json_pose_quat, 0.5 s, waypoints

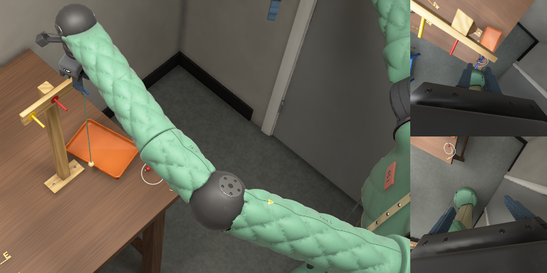R 492 -413 616, 0 0 -100, 0 -100 0, 110. L 934 -192 490, 0 0 -100, -32 -95 0, 28. Camera 686 744 1807, -4 -52 -85, -99 -7 9
{"right": {"position": [0.492, -0.413, 0.616], "rotation": [0.001, -1.000, 0.000, 0.001], "gripper": 0.110}, "left": {"position": [0.934, -0.192, 0.490], "rotation": [0.000, 0.986, -0.164, 0.001], "gripper": 0.028}}

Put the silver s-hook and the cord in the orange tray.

{"right": {"position": [0.492, -0.414, 0.616]}, "left": {"position": [0.938, -0.194, 0.448], "rotation": [-0.001, 0.983, -0.185, -0.002]}}
